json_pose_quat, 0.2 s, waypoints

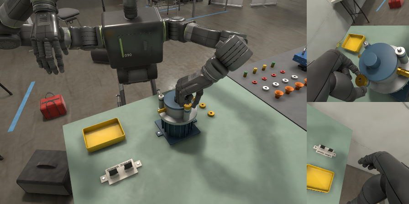R 435 -250 1129, 0 0 -100, 100 0 0, 96, tips 15 -12 123, 21 106 124, 4 106 125, -13 107 122, -28 104 102. L 560 126 978, 0 0 -100, 35 94 0, 13, tips 14 -27 125, 15 -66 127, 6 -43 74, -10 -40 66, -22 -39 60. Base. Camera 1037 -51 1417, -76 10 -65, 17 98 -5
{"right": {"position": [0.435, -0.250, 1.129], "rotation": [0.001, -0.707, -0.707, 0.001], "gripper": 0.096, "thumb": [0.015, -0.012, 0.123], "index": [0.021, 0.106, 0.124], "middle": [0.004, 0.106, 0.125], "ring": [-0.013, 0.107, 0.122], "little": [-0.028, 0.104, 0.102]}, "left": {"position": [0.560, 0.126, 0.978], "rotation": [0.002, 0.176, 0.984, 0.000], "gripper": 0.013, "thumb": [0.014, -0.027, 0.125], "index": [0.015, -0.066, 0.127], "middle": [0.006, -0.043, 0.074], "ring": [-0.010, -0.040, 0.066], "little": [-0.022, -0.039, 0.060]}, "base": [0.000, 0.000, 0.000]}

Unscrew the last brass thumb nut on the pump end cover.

{"right": {"position": [0.435, -0.249, 1.129], "rotation": [0.000, -0.707, -0.707, 0.001]}, "left": {"position": [0.560, 0.127, 0.978], "rotation": [0.001, 0.145, 0.989, 0.000], "gripper": 0.000, "thumb": [0.016, -0.035, 0.122], "index": [0.017, -0.055, 0.123], "middle": [0.006, -0.043, 0.072], "ring": [-0.010, -0.040, 0.064], "little": [-0.021, -0.039, 0.058]}}
